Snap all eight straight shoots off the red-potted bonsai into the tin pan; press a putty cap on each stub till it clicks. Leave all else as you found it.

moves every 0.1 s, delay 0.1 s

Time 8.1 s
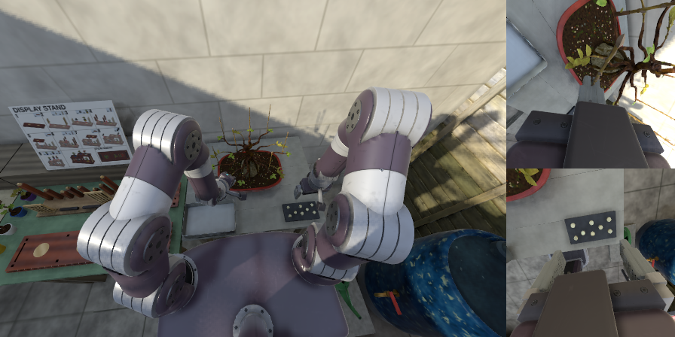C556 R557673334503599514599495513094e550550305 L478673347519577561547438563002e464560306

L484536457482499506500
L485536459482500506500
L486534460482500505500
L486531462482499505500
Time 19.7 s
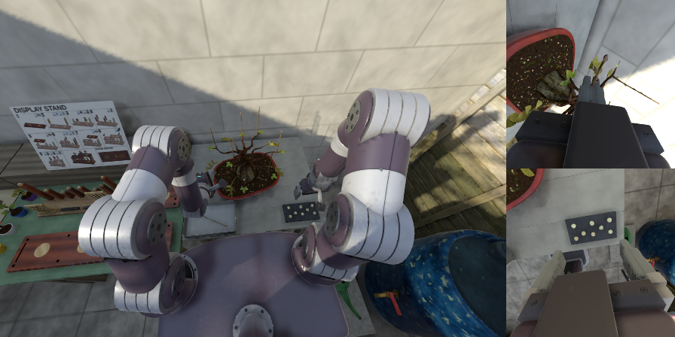C556 R557673334503599514599495513094e550550305 L456669360505545589475414545002e453576313

L501503498499493484500
L502503498499493486500
L503502498499496491500
hold
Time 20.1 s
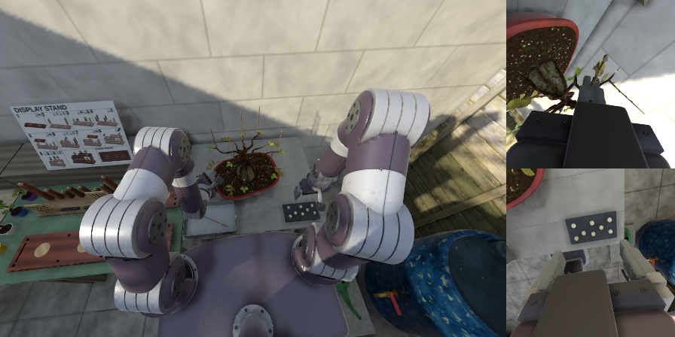C556 R557673334504599514599495513094e551550306 L456670360506544590452423541002e453577314

hold
L504495487496505507500
L505489476493508513500
L507491471490510514500
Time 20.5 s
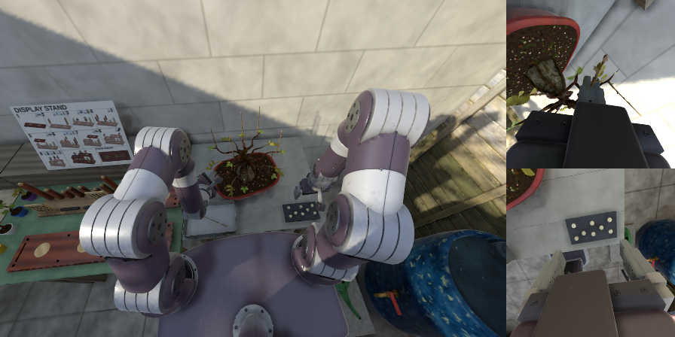C556 R557673334504599514599495513094e551550305 L456670359505546589451424542002e454575312

L507497475488510512500
L506504478486510512500
L505508480486511512500
L505512480486511511500
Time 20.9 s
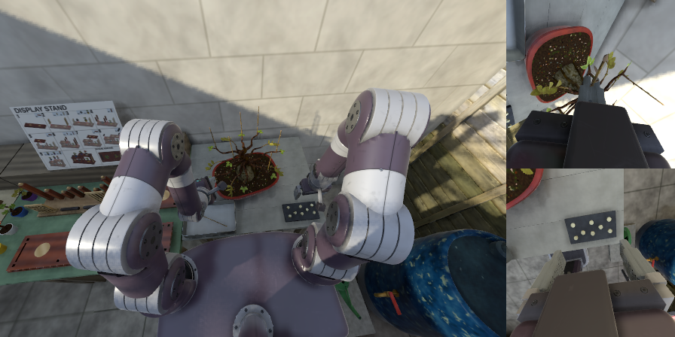C556 R556673335503599514599495513094e550550306 L459668349507560579473425560002e454566308

L506516479486512510500
L506519479486512510500
L505522479487512509500
L505525478487513509500
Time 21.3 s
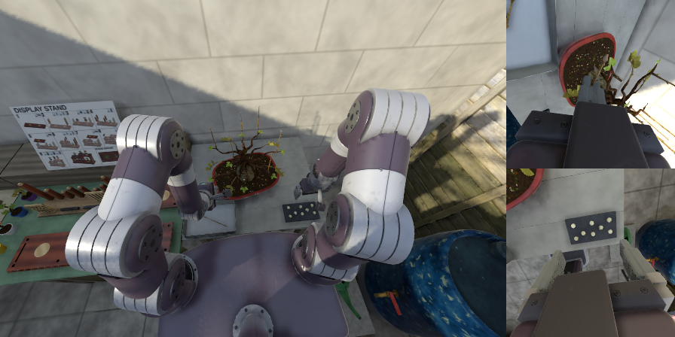C556 R557673334503599514599495513094e550550305 L461675340508576565495435576002e456563306

L505525479487513508500
L505525480487513508500
L505524479487513508500
L505523479487514507500
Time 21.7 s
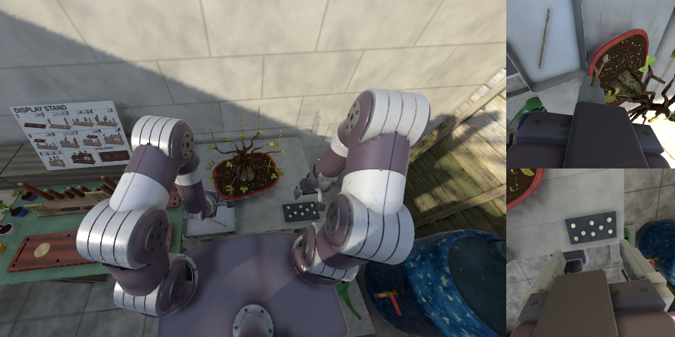C556 R557673334503599514599495513094e550550305 L463686332508587548518451586002e459567310

L505523479487514507500
L505522479487514506500
L504523480488514506500
L503528484491512504500
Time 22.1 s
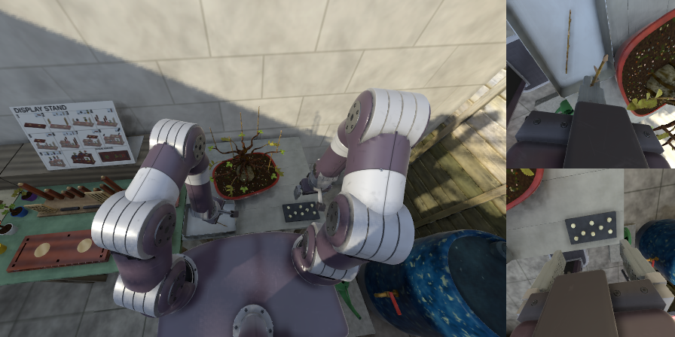C556 R557673334503599514599495513094e550550305 L465696324506595530539470587002e463573314

L502532489493508503500
L501522494496504501500
hold
hold
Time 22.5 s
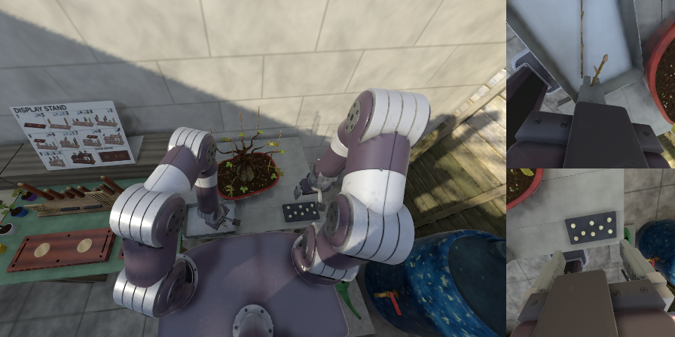C556 R557673334503599514599495513094e550550305 L466708319505598518551482584002e466583318

L499499498
L499502498
L498515499
L497528498499500501500
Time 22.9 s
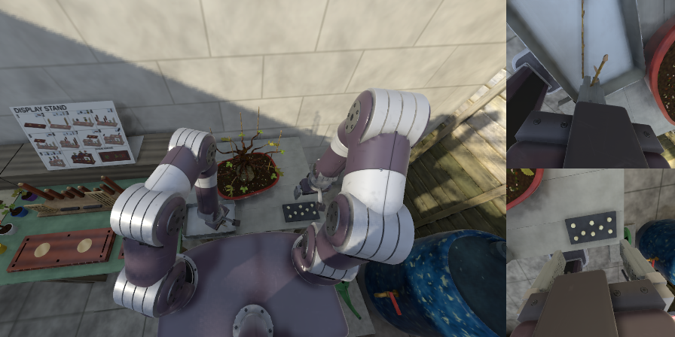C556 R557673334503599514599495513094e550550305 L466708319505598518551482584002e466584319

L497528498
L497519499500500500524
L498509499
L499502498
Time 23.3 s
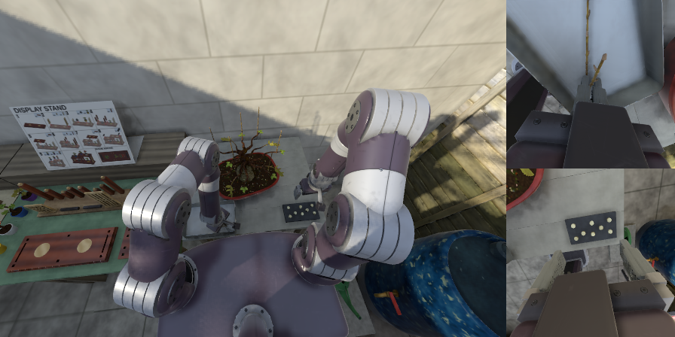C556 R557673334503599514599495513094e550550305 L465719319504598517552483584024e466594321

hold
L500495499
L500477500501501500500
L501458500502503500500
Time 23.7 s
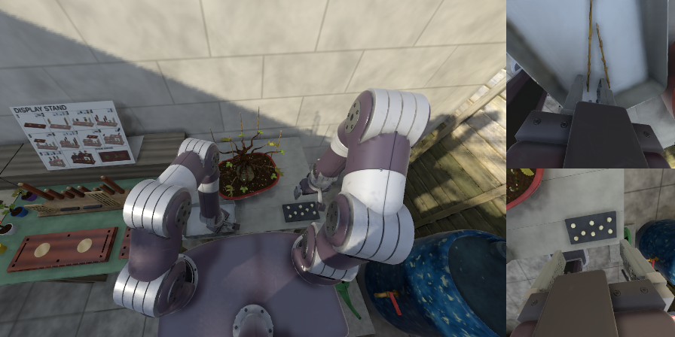C556 R557673334503599514599495513094e550550305 L465719318504598517552483584026e466595322

L502453501504509501500
L503458501506514502500
L503466502508516502500e500470486
L503472503509517502500e498477488
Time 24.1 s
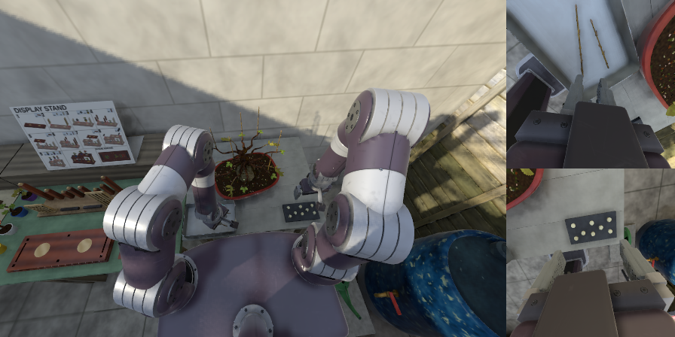C556 R557673334503599514599495513094e550550306 L466702319505597522561479576026e465577316

L503475505509517502500e499480489
L504476505509517503500
L504475507509516503500
L504474508509516504500
